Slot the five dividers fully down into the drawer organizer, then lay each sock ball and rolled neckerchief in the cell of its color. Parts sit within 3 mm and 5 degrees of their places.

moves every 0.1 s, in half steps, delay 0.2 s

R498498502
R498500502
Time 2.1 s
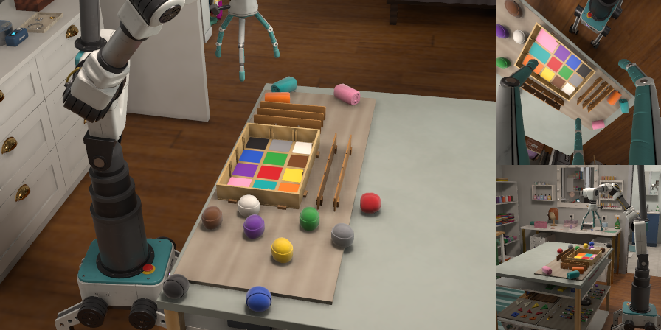C534 R491710691500600500510500600175t500404700i583548700m417548700e446632614

Re504498498
Re504490500
R498500504e504482500
Re504476500
Re506472501
Re506468501
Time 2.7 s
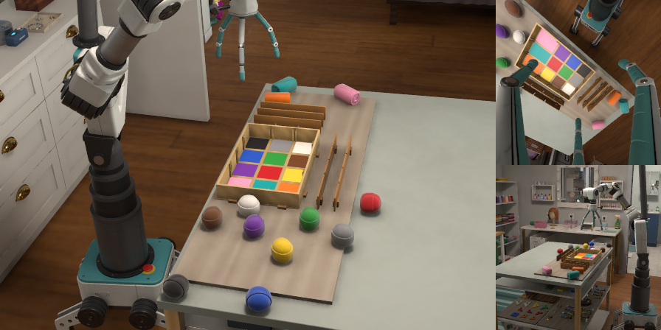C534 R491710691500600500510500600175t500404700i583548700m417548700e446630614

Re506468503
R498498502e506468503
Re506470501
Re506472501
Re506478501
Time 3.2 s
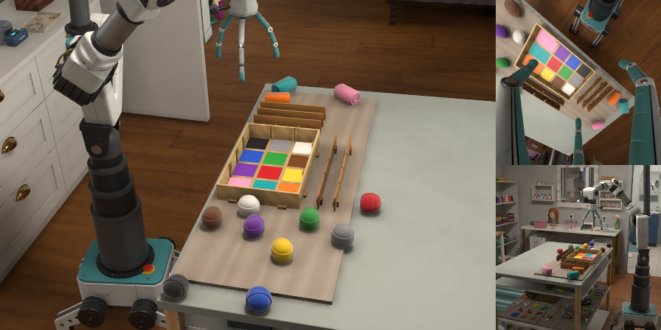C534 R491710691500600500510500600175t500404700i583548700m417548700e446623615

R498496502
R500496502e502492498
hold
hold
hold
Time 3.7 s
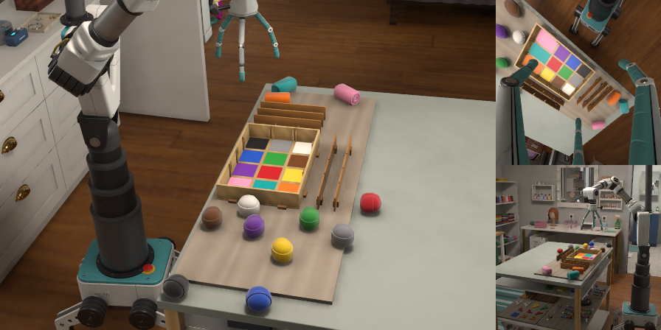C534 R491711691500600500510500600175t500404700i583548700m417548700e447618615

hold
B500502500
B499511500
B497526500
B495539500
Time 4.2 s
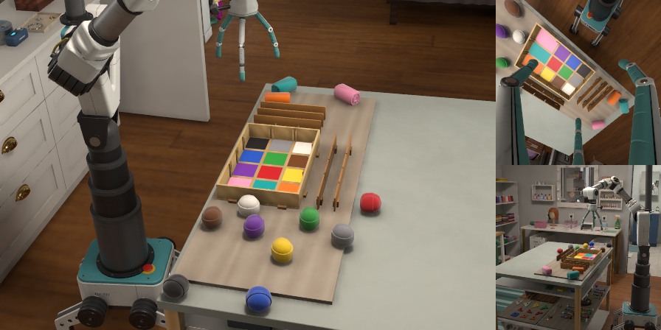C534 R491710691500600500510500600175t500404700i583548700m417548700e447618616

B494543500
B495536500
B497520500
hold
hold
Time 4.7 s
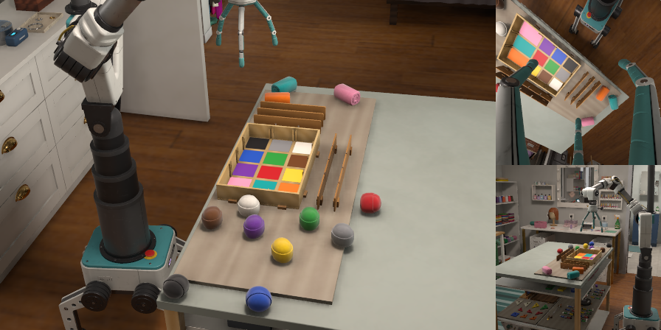C534 R491710714500600499509501600175t500404700i583548700m417548700e447617636

hold
hold
hold
hold
hold
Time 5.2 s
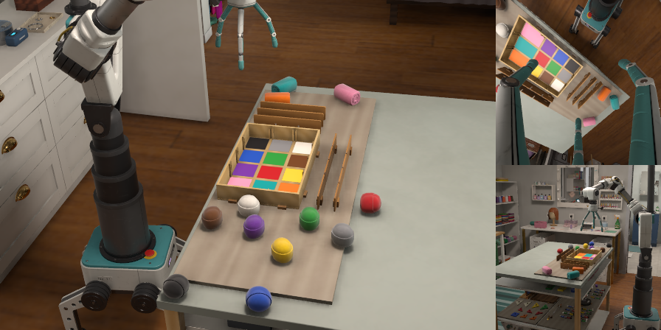C534 R490710708500600501510499600175t500404700i583548700m417548700e446618633

hold
hold
hold
hold
hold
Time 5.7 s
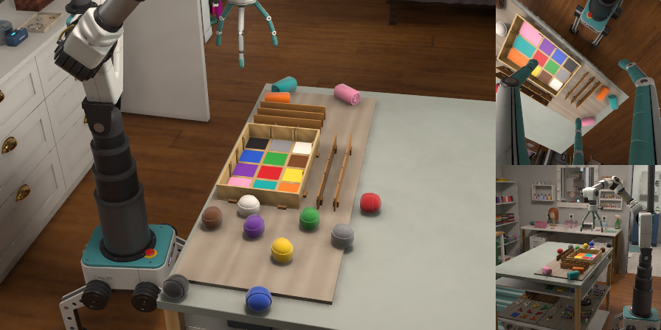C534 R490710711500600500509500600175t500404700i583548700m417548700e446618635

R509510491500492500500t500503500i497499500m503499500
R522522478500482500500t500509500i492496500m508496500
R544542456500466500500t500512500i490494500m510494500
R561558439500454500500t500511500i491494500m509494500
R572568428500446500500t500511500i491494500m509494500
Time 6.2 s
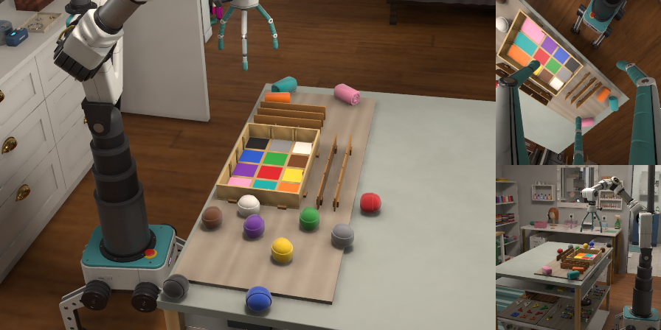C534 R493713708500600500503500600166t500410700i577545700m423545700e447619633

R577574424500442498500t500511500i490494500m509494500
R577574422498442498500t500511500i490495500m510495500
R575574422498442498500t500511500i490495500m510495500
R575572422498442498500t500511500i490495500m510495500
R577572422500442498500t500511500i491494500m510494500
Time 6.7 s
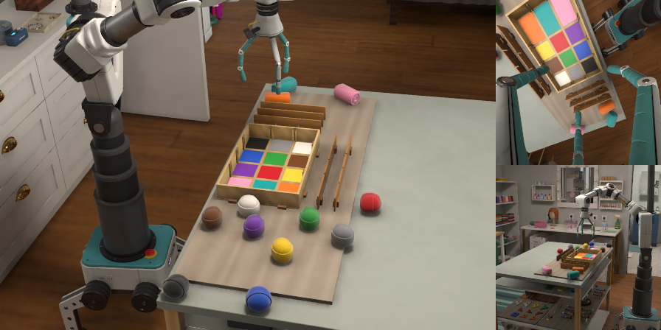C534 R509728692499600500464499593130t500429700i562536700m438536700e455633623

R577572422500442498500t500511500i490494500m510494500
R577574422498442498500t500511500i490494500m510494500e524568478
R577574422498442498500t500511500i490494500m510494500e523568484
R577572422498442498500t500512500i490494500m510494500e521566488
R575572424500442498500t500512500i490494500m510494500
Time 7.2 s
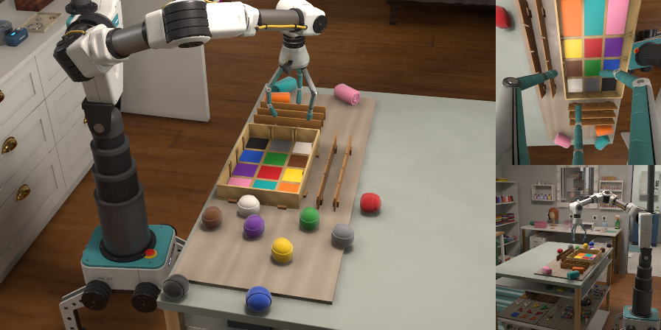C534 R524742676499600501431499572098t500445700i548528700m452528700e461648616

R571572426500444498500t500512500i490494500m510494500
R564574435498450498500t500512500i489494500m511494500
R555574445498458498500t500512500i489494500m511494500
R537566463498470498500t500513500i489494500m511494500
R522554480500482498500t500513500i489494500m511493500
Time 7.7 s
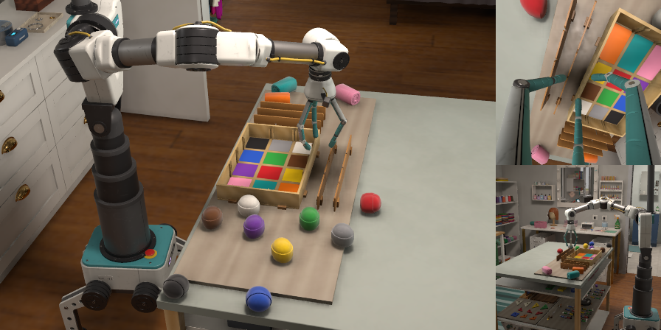C534 R541760658499600500406499535056t500467700i530517700m470518700e466663615

R509534493t500504499i496498499m504497499
Rt500513496i483490495m517490495
Rt500502500i496498500m504498500
Rt500507498i491495497m509495497
Rt500515495i482490493m518490493
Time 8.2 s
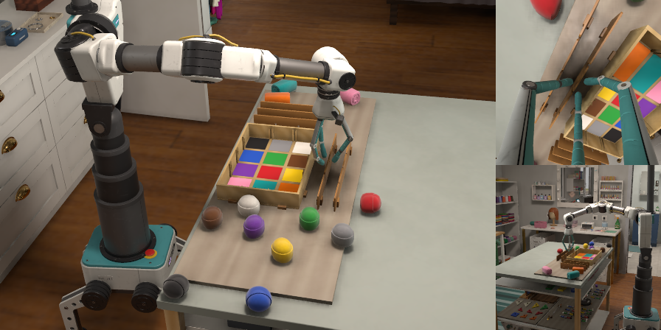C534 R546770654500600501403500525018t500484697i513508697m487507697e468671616

Rt500497501i504502501m496502501
Ri509505504
Rm489507504
R496494504t500497501
hold
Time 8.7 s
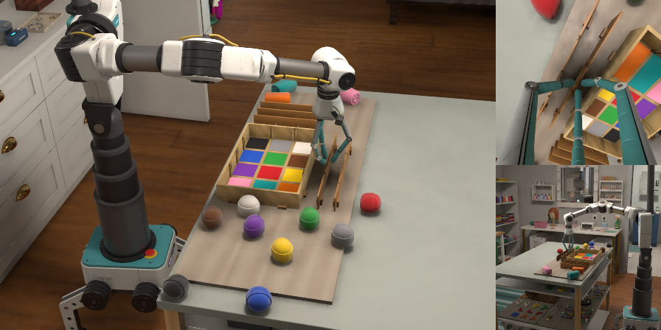C534 R546770654500600500403500525020t500483699i514508699m486508698e468671616

R496494504
hold
hold
R498510502
R498522502
R498538502
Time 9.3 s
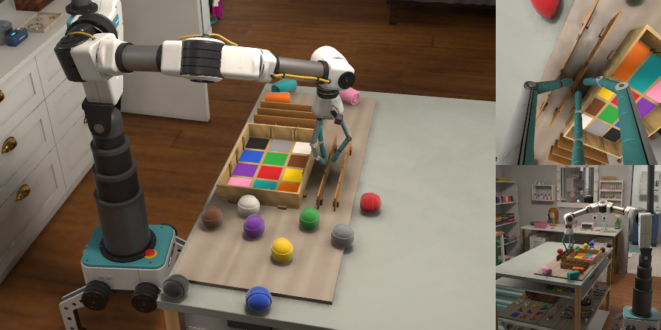C534 R545769654500600500403500525024t500481699i516509699m484509699e468671616

R500544502
R498542504
R498536504
R498522504
R498510502
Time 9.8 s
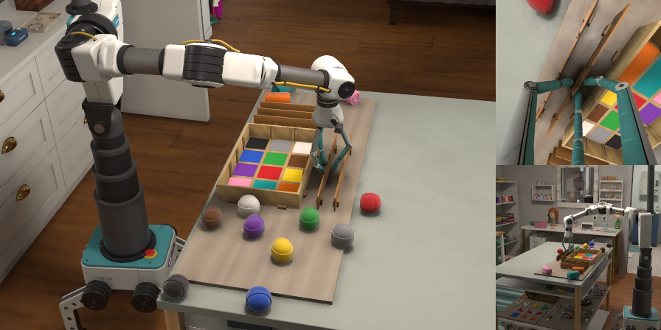C534 R545777654500600500403500525024t500481699i516509699m484509699e469675616

hold
hold
hold
Rt500505500i496498500m504498500
hold
Rt500505500i496498500
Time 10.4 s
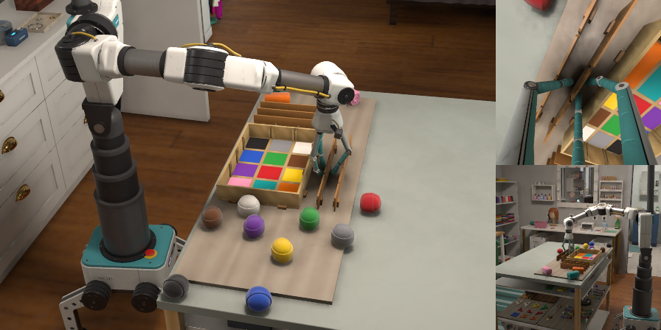C534 R545780654500600500403500525024t500482699i516509699m484509699e469677617

Rt500505500i496498500m504498500
Rt500505500i496498500
Rt500505500i496498500m503498500
Rt500505500i496497500m504498500
Rt500500499i500499500
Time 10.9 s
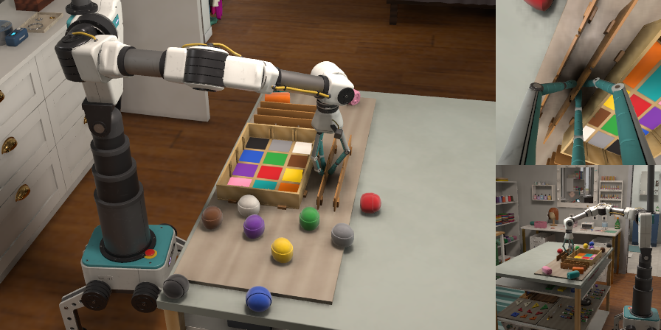C534 R545780654500600500403500525009t500490700i509506699m490506699e469677617

Rt500499500m504497500
Rm504497500
Rm504497500
Rt500502499i498499499m502498499
Rt500513494i484491493m514490492
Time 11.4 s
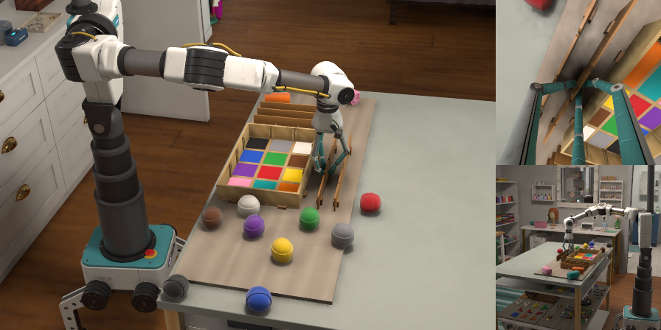C534 R545780654500600500403500525006t500490700i509505700m494505700e469677617

Rt500525489i471483485m528483484
Rt500531485i464478478m536478477
hold
R498488502i466479479
R498470502t500528487
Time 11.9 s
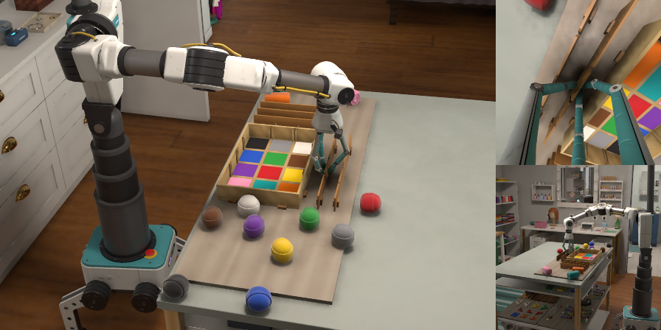C534 R545780654500600500403500525000t500493698i504504698m497504699e469677616

R496440504
R492408505
R469400509
R430418516502500500500
R396450523504500500500
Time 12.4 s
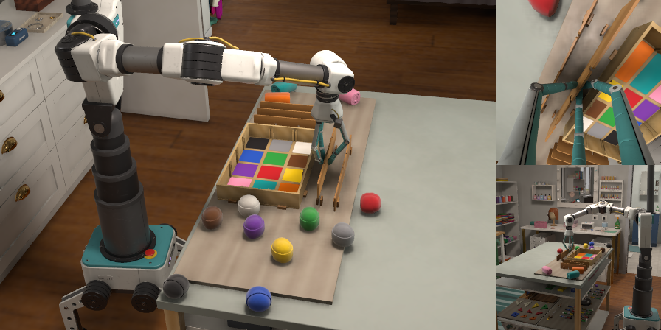C534 R545770655500600500403500525000t500493698i504504698m497504698e468673615

R377474528506500499500
R371486531506500499500
R371492533506500501500
R371494533508498501500
R371496533e448488447
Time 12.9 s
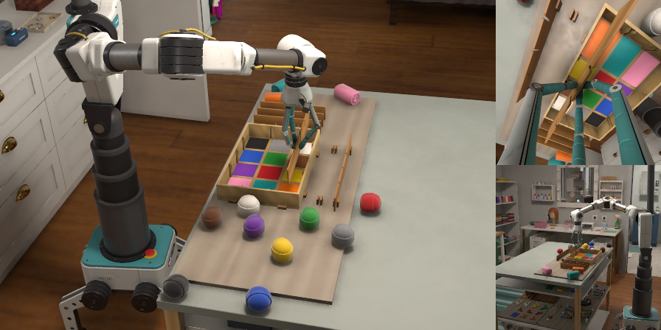C534 R526762659502600503403501525000t500493698i504504698m497504698e458662603

R383496528506500501500e455490458
R408494524504500500500e465488469
R440496517e478494480
R469498509502500502500
R488498505502500502500
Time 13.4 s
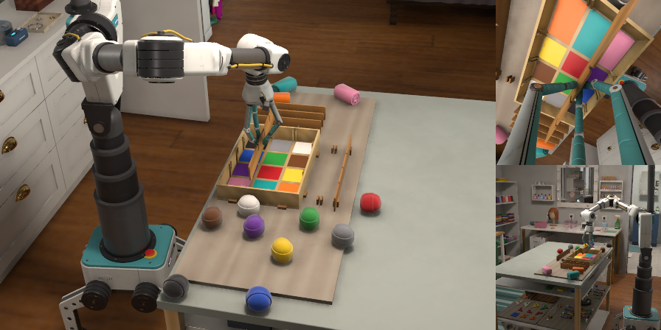C534 R499761666503600508403501525000t500493698i504504698m497504698e447659593

hold
hold
hold
R500504502504502502500
R502512502506504503500
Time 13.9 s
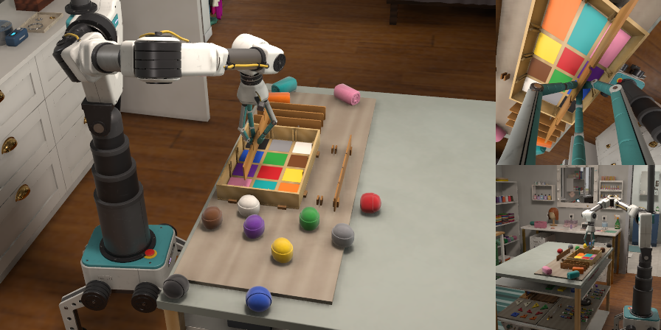C534 R496761666502600509403500525000t500493698i504504698m497504698e446658592

R502524502506502503500
R500532504
R499536506502500500500e506532495
R497536506e505540490
R498524500e499534488
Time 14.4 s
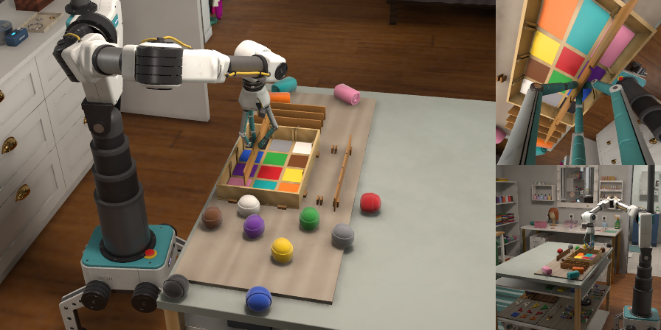C534 R497764667501599512403498526000t500493698i504504698m497504698e446661591

R497514494e495520490
R496508496494500499500e504506502
R498510502490500501500
R500516504486500503500
R499518506486500503500
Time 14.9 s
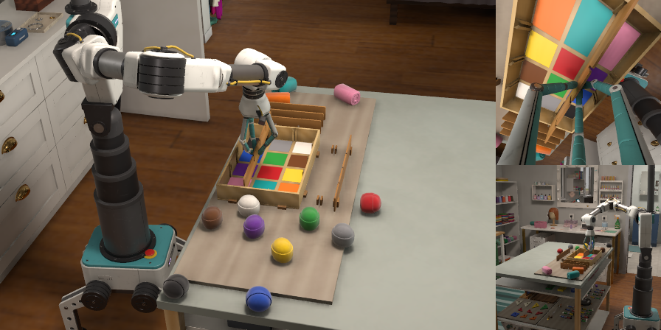C534 R497770666501599511403498526000t500493698i504504698m497504699e447666590

R499516506490500503500
R499514506494500501500
R498518504
R498524504
R498528502
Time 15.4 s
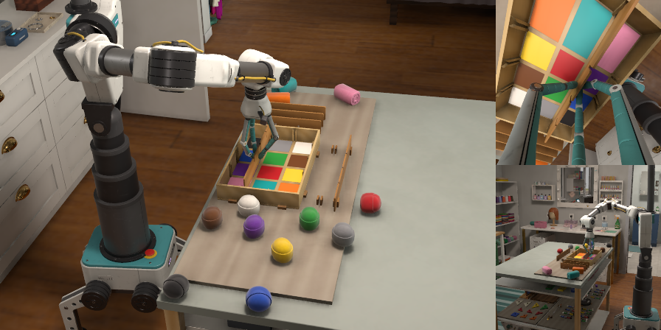C534 R497774667498600503403498526000t500493698i504504698m497504698e453666596

R498526502
R498518502
hold
hold
hold
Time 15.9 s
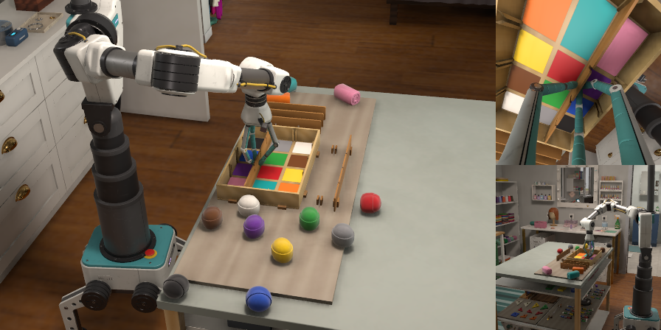C534 R497779667498600503404498526000t500493698i504504698m497504698e454669597

hold
hold
hold
hold
hold
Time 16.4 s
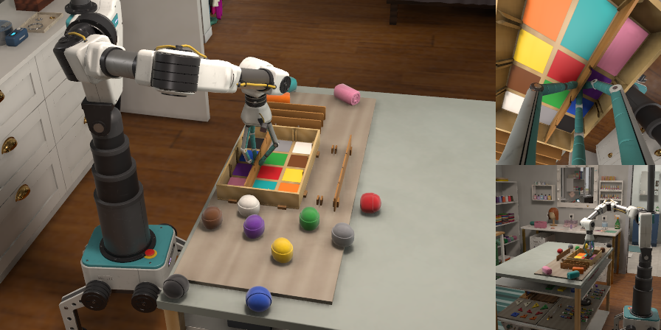C534 R497779667499600503403498526000t500493698i504504698m497504698e454669597

hold
hold
hold
hold
Rt500520492i476485487m525484486
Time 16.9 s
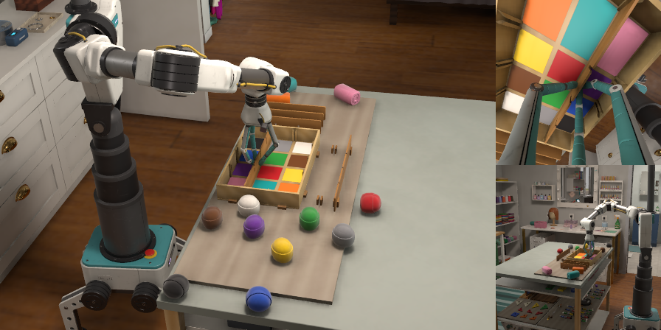C534 R497779667499600503404498526000t500493698i504504698m497504698e454669597

Rt500506498i493495497m508495497
Rt500499500i501500500m499500500
Rt500499500i501500500m499501500
Rt500499500i501501500m498501500
Rt500498500i501501500
Rt500493500i506503500m493503500
Rt500490500i508503500m491504500
Rt500493501i507503501
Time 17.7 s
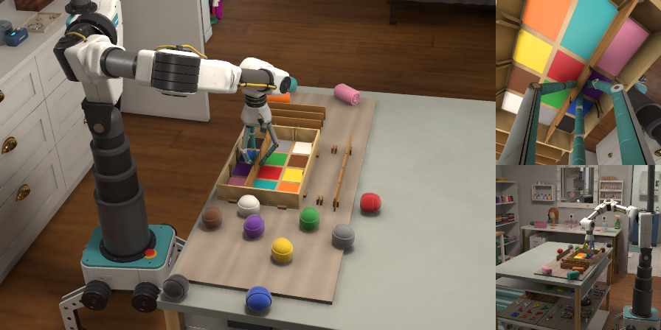C534 R497780667498600503403498526005t500490698i506506698m494506699e454669597

Rt500498501i504501501m495501500
R498494502i502501501
R498476502
R502452502i501500500
R514422499
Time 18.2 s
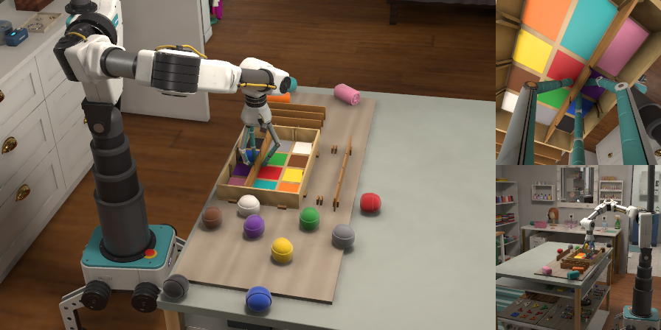C534 R497780667498600503403498526023t500481699i515509699m485509699e454669597

R534410497
R571424490e507476517
R604452485498500500500
R626478481
R632492481498498498500
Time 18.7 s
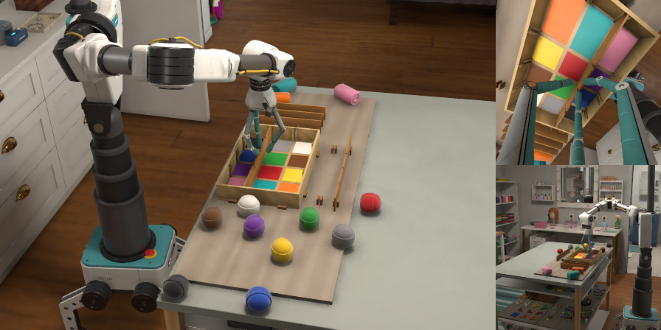C534 R502766666499600503403498526024t500482699i516509699m484509699e453663597

R632496479
R632498479496498498500
R632498479
R628500481496500496500
R622508480
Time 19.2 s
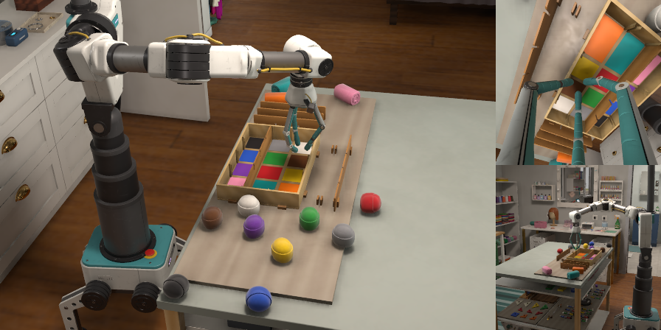C534 R530763661498600502403498525024t500482699i516509699m484509699e462667607

R606516483
R577528489
R545534494
R518526498498498498500
hold
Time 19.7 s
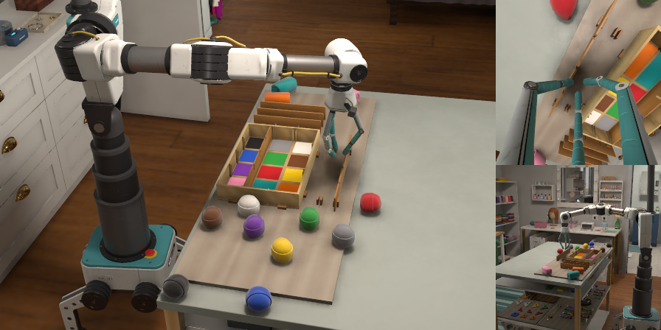C534 R555766657499600501403499525024t500482699i516509699m484509699e473677624

R500502500498500498500
hold
hold
R498498502
R496508504
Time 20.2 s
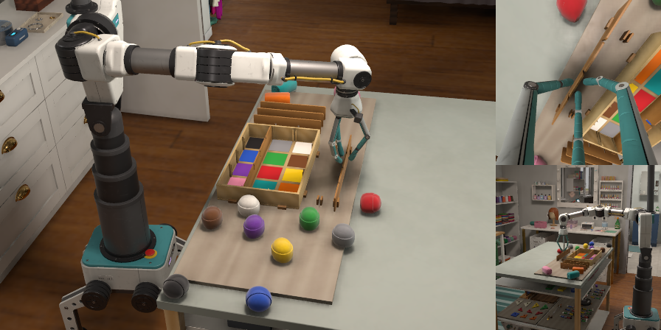C534 R558770656500600500403500524024t500482699i516509699m484509699e474680627

R494520503
R494534503
R496542502
R498540502
R498536502
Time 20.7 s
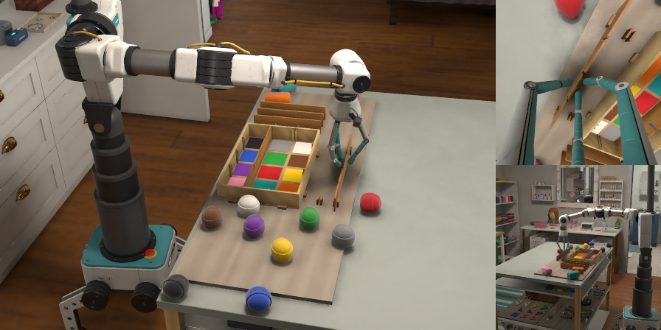C534 R557774656500600500403500525024t500482699i516509699m484509699e474682627

R498522502
hold
hold
hold
Rt500502500i498499500m502499500
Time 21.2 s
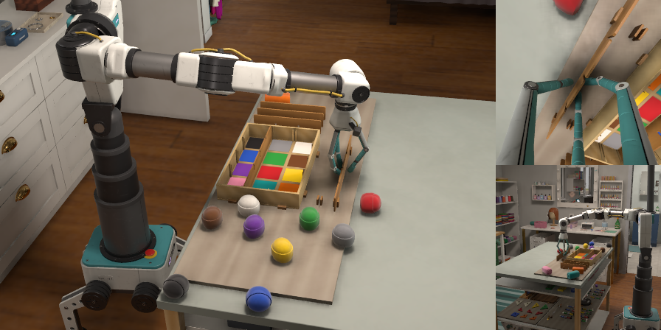C534 R558780656500600500403500525024t500482699i516509699m484509699e475686628

Rt500504500i496498500m504498500
Rt500504500
Rt500504500i496498500m503498500
Rt500504500i496498500m503498500
Rt500504500i496498500m503498500
Rt500504500i496497500m503498500
Rt500504500i496497500m504498500
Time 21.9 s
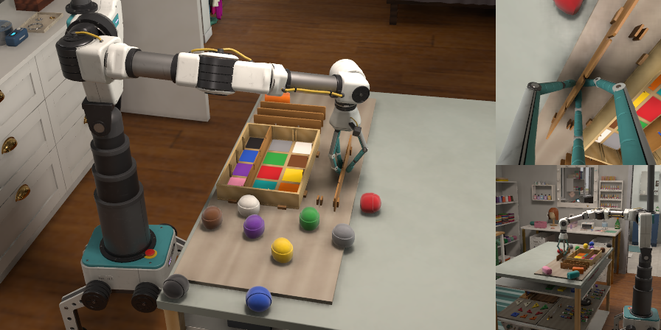C534 R558780656500600500403500525014t500487699i511507699m488507699e475686628

Rt500501500i496497500
Rt500499500i495497500m499500500
Rt500502500i498498499m501499500
Rt500514495i486490493m515491494
Rt500525489i472482483m529483485
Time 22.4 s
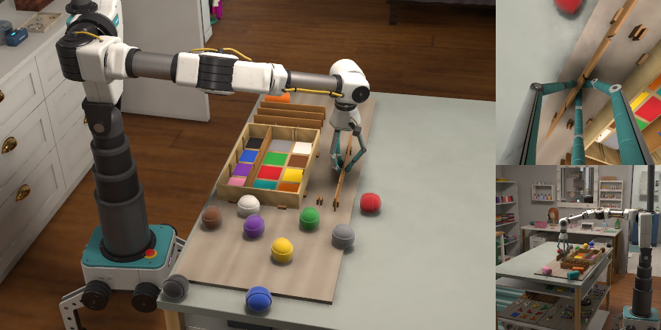C534 R558780656500600500403500525005t500490700i506505700m492505700e475686628

Rt500531484i464477476m536478477
R496494504t500530485
R496476502t500529486
R496452502m534478479
R494418501498490500500e493452493
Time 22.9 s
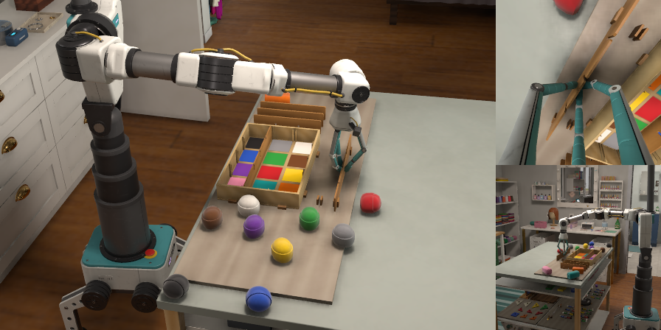C534 R558780656500600500403500525000t500494698i503504699m496504698e475686628

R486396505498476500500
R469408505498444500500
R455438508498412500500
R443472507496390500500
R441488509496380500500
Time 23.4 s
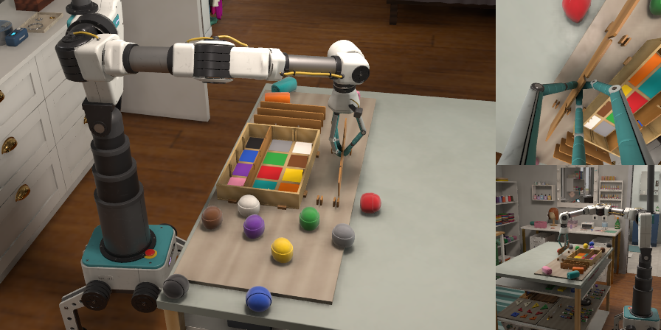C534 R556765657500600499401501511000t500494698i503504699m496504698e473676625

R441494511496378500500
R441494509498378500500
R441494509498380498500e470492451
R439494509498380498500e468494451
R439496509498378498500e468496453
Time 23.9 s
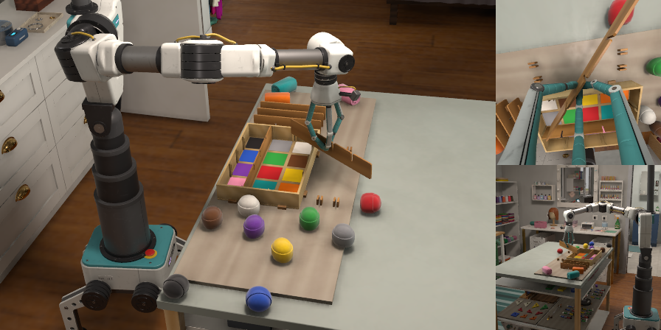C534 R545762658502600498421500439000t500494698i503504699m496504698e467671614

R439496509500378498500e470506453
R441496509500378498500e468510453
R441496507500378496500e470510455
R441496507502378496500e470512457
R443496507502378498500e471514461
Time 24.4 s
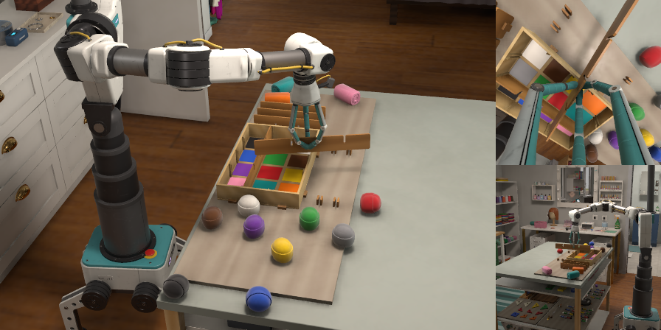C534 R532761660505600501508500400000t500494698i503504699m496504698e460670603

R443496507502380498500e471514463
R443496507502384498500
R453496508502402498500
R465496507502424500500
R480498504500456502500
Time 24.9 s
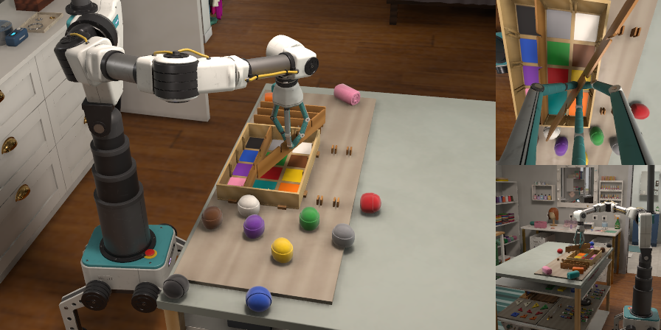C534 R520761661504600507583500444000t500494698i503504699m496504698e453672595

R490498503500478502500
hold
hold
hold
R498502502502502496500
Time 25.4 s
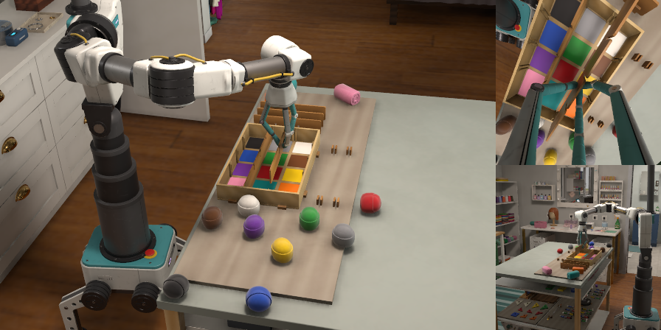C534 R515761662501600509597501476000t500494698i503504699m496504698e452673593

R498510502503502494500
R498522502503502494500
R500530502
R500536504
R500536504
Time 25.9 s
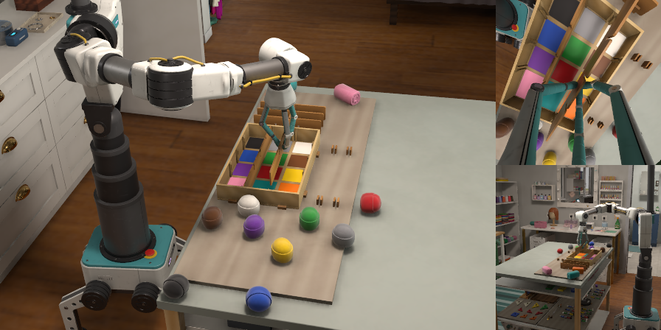C534 R515762662503599510597499475000t500494698i503504699m496504698e451674592

R498526500
R495514494498500500500
R496508496494500499500
R498510502490500501500
R500516504486500503500
